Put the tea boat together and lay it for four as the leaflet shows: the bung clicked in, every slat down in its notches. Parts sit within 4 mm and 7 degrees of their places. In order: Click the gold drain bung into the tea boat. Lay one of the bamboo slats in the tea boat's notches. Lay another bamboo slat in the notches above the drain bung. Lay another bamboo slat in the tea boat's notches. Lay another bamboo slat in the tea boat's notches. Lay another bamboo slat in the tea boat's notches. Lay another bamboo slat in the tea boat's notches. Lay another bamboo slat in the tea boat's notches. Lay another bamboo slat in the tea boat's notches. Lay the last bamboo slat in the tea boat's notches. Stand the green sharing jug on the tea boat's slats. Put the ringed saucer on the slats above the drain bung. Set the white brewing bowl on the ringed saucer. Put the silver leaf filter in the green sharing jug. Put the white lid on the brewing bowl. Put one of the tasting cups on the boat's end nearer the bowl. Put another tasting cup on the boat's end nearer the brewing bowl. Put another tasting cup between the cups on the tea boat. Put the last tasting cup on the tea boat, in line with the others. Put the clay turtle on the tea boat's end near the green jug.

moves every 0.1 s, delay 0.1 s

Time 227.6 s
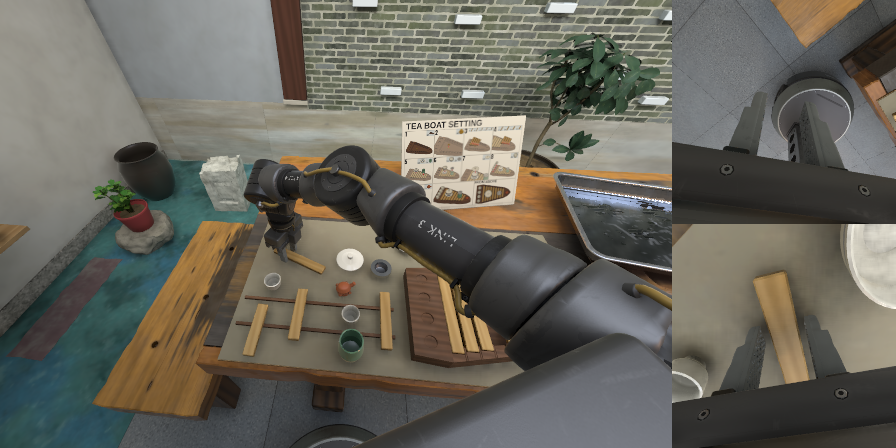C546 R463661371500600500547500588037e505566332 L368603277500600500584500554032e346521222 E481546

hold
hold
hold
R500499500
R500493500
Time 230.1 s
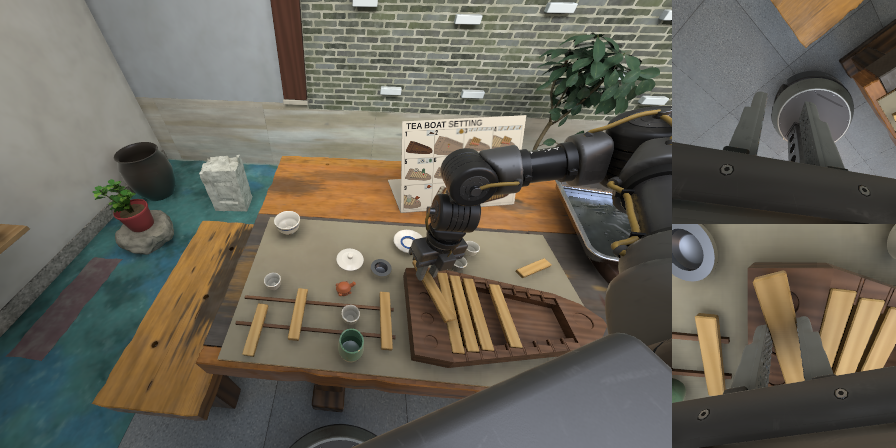C546 R557645341499600501598500522025e609551334 L368603277500600500584500554032e346521222 E481546

R558500481499515500500
R559501481500516500500
R556501482500515500500
R546506485500512499500
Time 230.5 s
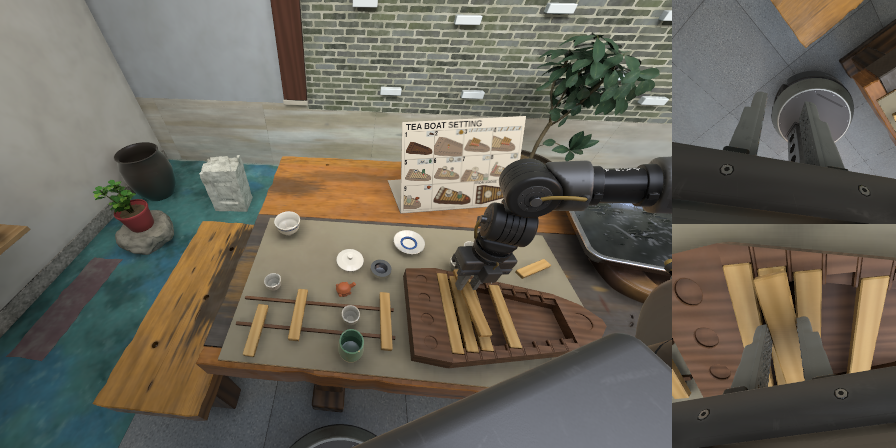C546 R580645334500600500600500501025e630553316 L368604277500600500584500554032e346521222 E482546

R532510490500508499500
R516509495500504499500
hold
hold
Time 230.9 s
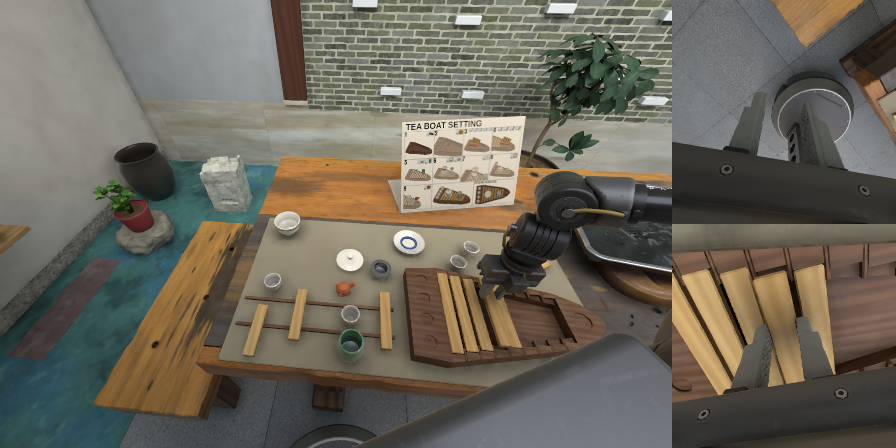C546 R591648330500600500600500491025e639555304 L368603277500600500584500554032e346521222 E481546

hold
hold
R500506500
R500512501
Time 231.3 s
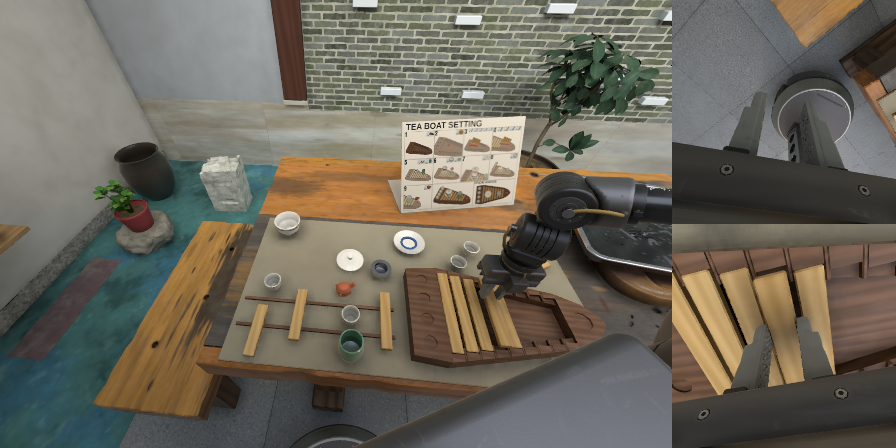C546 R591648330500600500600500491025e639555304 L368603277500600500584500554032e346521222 E482546

R500512501
R499507501
hold
R500502499500501500510
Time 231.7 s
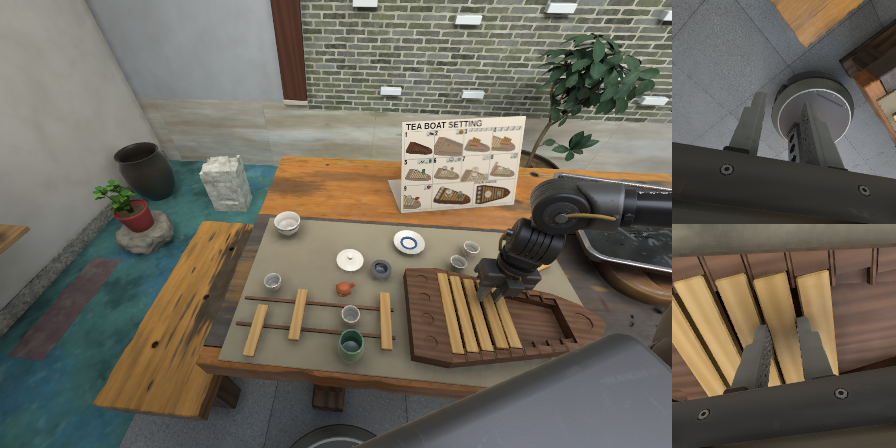C546 R591652330500600500600500491025e638556305 L368604277500600500584500554032e346521222 E481546

R500501500500501500507
hold
R500500500
R500499500
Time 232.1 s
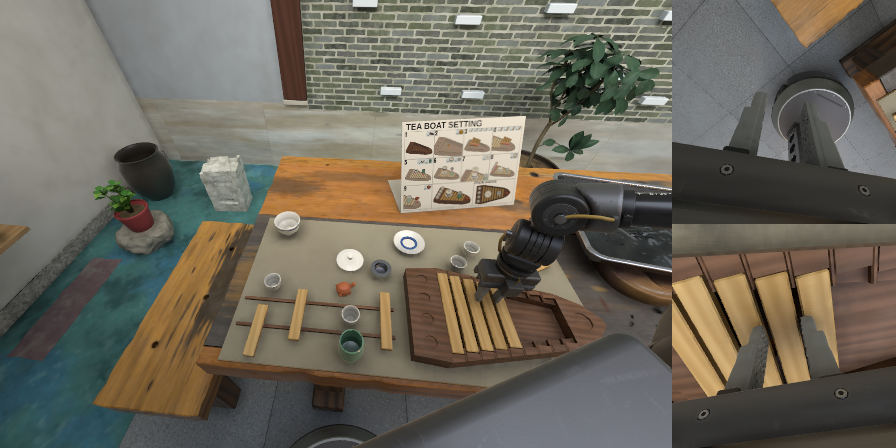C546 R591652330500600500600500491032e638556305 L368604277500600500584500554032e346521222 E481546

R500492500
R497485500500500500506
R480484500
R460489500
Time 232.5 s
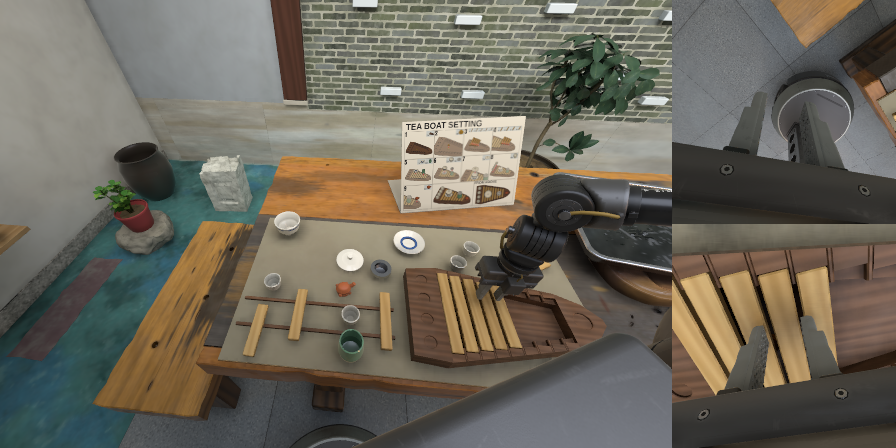C546 R590649330500600500600500490038e639555304 L368603277500600500584500554032e346521222 E482546

R445494500
R441497500
R442498500e452497550
R442499500e447497547
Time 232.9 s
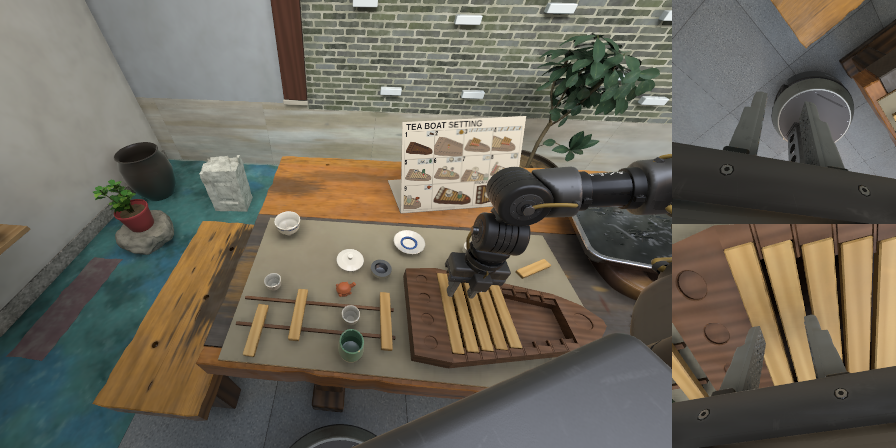C546 R570647330501600500600499490038e627555320 L368604277500600500584500554032e346521222 E482546

R443498500e444497542 Le501499500
R442498500500499501500e441498538
R442499500e437494533
R442498500e434488529
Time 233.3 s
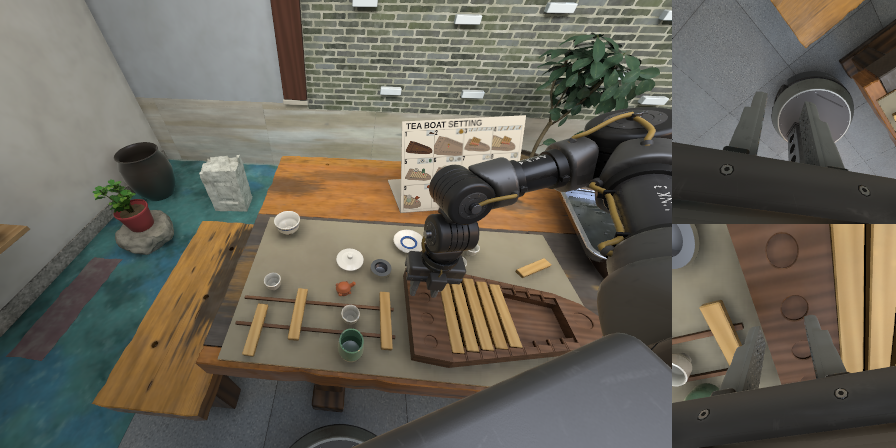C546 R547645330500600500600500491038e604553337 L368603277500600500584500554032e346520222 E481546

R442498500e434490524 Le499502500
R442498500e438494518
R443500500
R443497501
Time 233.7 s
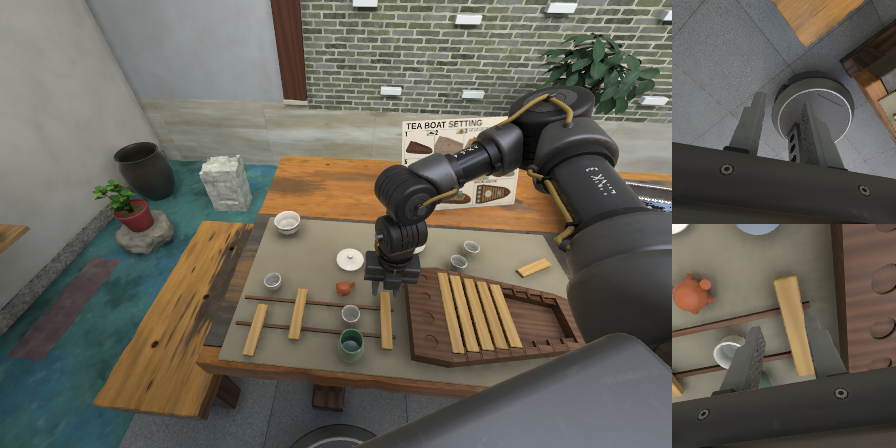C546 R524645330500600500600500491038e579550347 L368603277500600500584500554032e346521222 E481546

R443499500
R442499500
R442499499
R443499500
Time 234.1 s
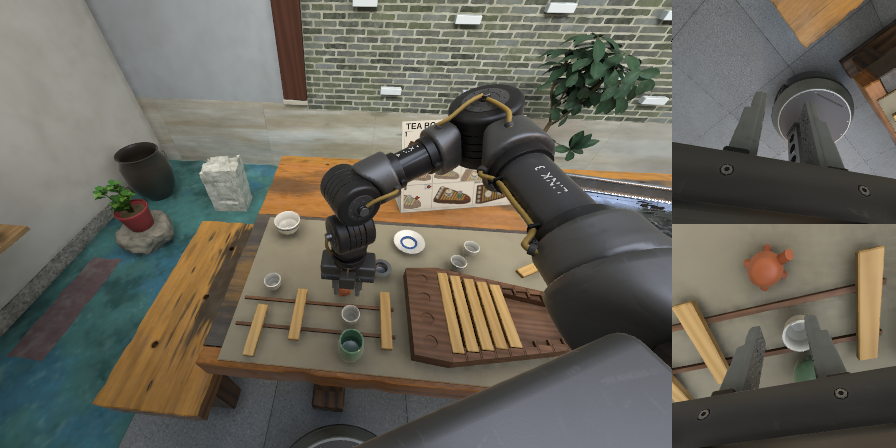C546 R502645330500600500600500491038e556550349 L368603277500600500584500554032e346521222 E481546

R443500500e447501492
R446503501e450502490
R458510500e460506491
R474516500
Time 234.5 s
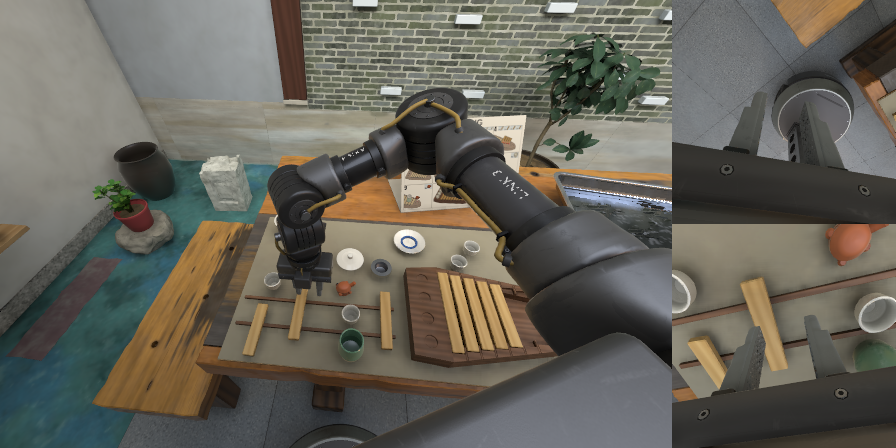C546 R480645330500600500600500491038e535551346 L368603277500600500584500554032e346521222 E481546

R489514500
hold
hold
hold
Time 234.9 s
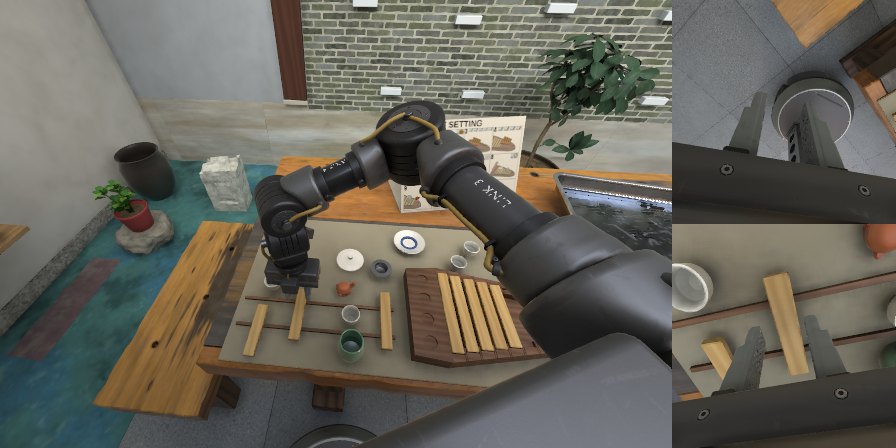C546 R475650330500600500600500491038e528555344 L368603277500600500584500554032e346521222 E481546

hold
R500508496
R500517493
R500523493
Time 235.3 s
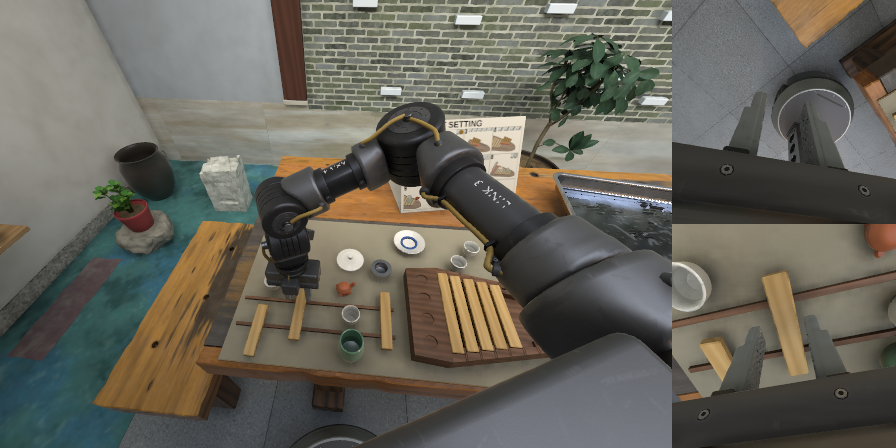C546 R475650330500600500600500491038e528555344 L368603277500600500584500554032e346521222 E482546

R500521498
R500516500
R500509500
R500504499
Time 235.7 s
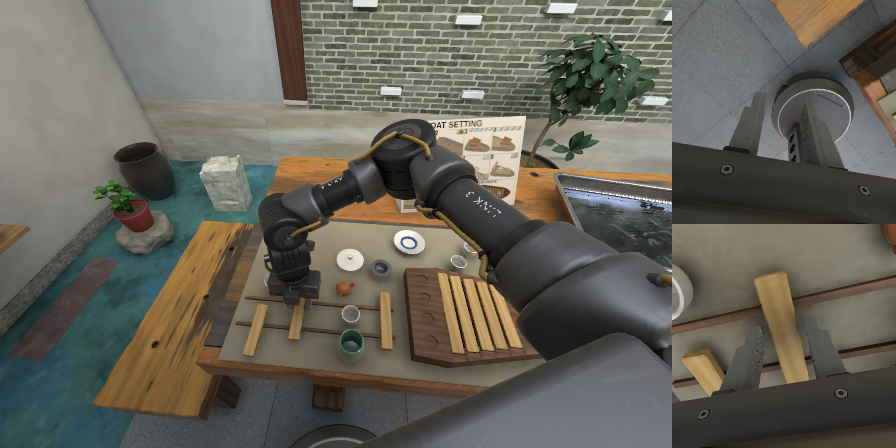C546 R475659329500600500600500491038e527561343 L368603277500600500584500554032e346521222 E481546

hold
hold
R500500500500500500478
hold
hold
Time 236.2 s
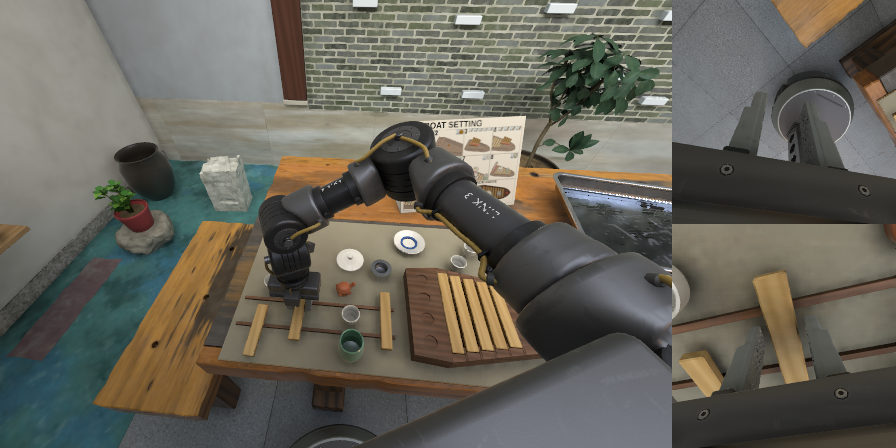C546 R475660328500600500600500491038e527562343 L368603277500600500584500554032e346521222 E481546

hold
hold
hold
R501498500
R507488500
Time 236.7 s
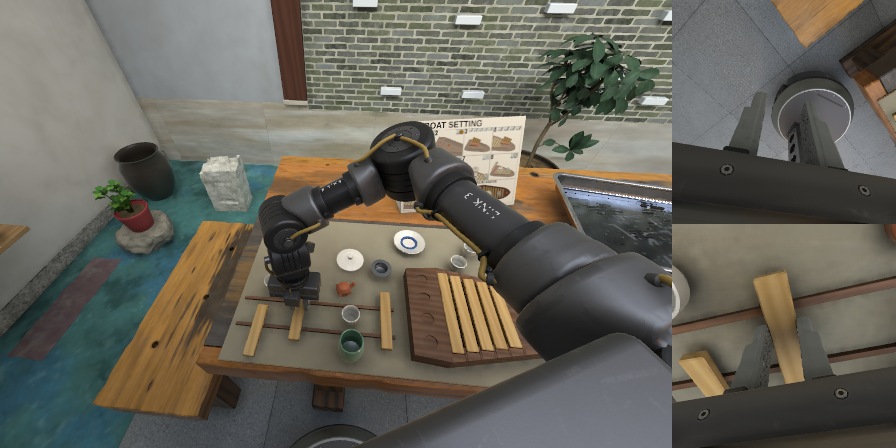C546 R475660328500600500600500491025e527562343 L368603277500600500584500554032e346521222 E481546

R515477500
R528468499
R539464498
R546465498
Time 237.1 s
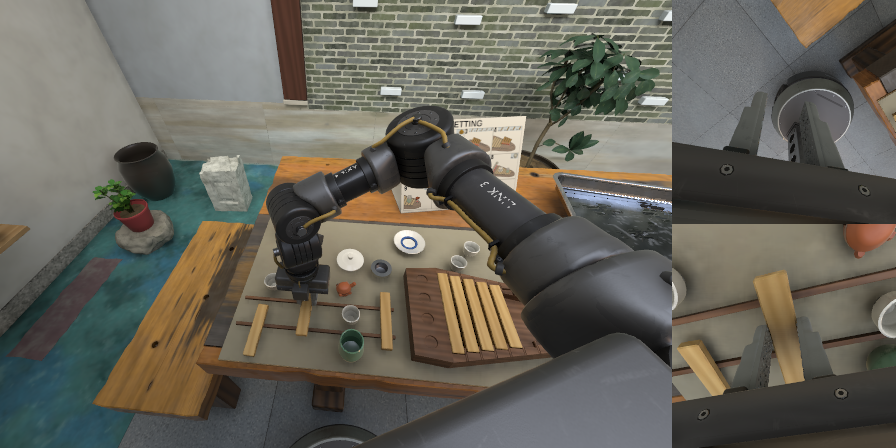C546 R480652328500600501600500491025e532557345 L368603277500600500584500554032e346521222 E481546

R549471498e542466506
R553479498e546467504
R556487498e548477501
R558495497e554492500
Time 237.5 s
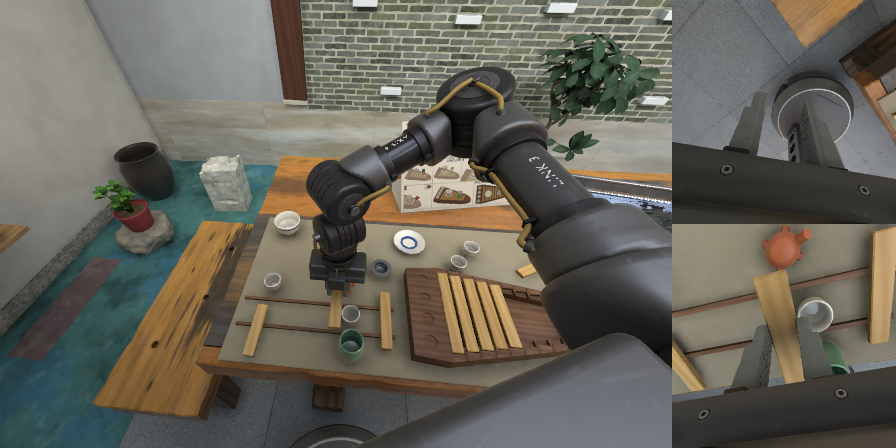C546 R502640327499600501600501491025e549544348 L368603277500600500584500554032e346521222 E481546

R559499498e558497498
R559501498e557500494
R558502498
R557503497
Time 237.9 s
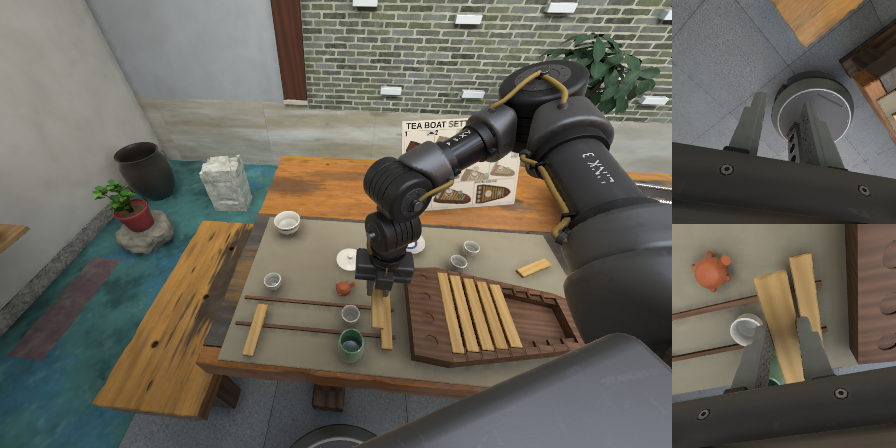C546 R524639327499600500600501491025e571542347 L368603277500600500584500554032e346521222 E481546

R558504497
R558504498
R559504498
R558503498e563504464
